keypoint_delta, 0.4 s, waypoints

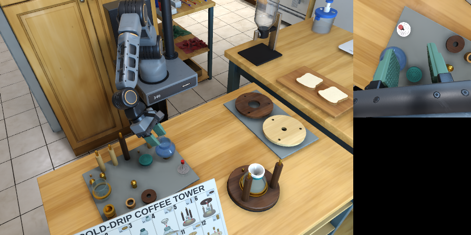R -120 758 693, 50 84 -22, -37 -2 -93, 45. Base. Camera 1837, -5 69 72, 100 7 0

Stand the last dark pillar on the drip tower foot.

R364502555469515533488518527 B500500500
